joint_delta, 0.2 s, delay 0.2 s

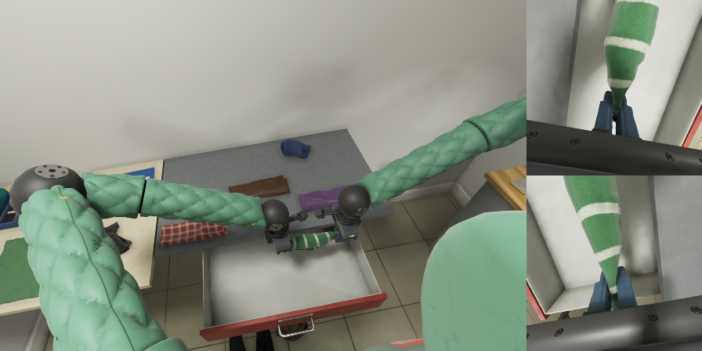R joints 90 48 -124 131 -115 60 6, 514 -160 799, 1 9 -100, 99 -12 0, 10. L joints 93 30 -125 123 -109 53 1, 537 23 799, -2 -14 -99, -99 12 0, 6. Torso joints 712. Base. Camera 145 148 1645, 64 -13 -75, -28 -96 -7

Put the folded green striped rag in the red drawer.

R468502491491462490508499 L466489495489457495524499 B500500500
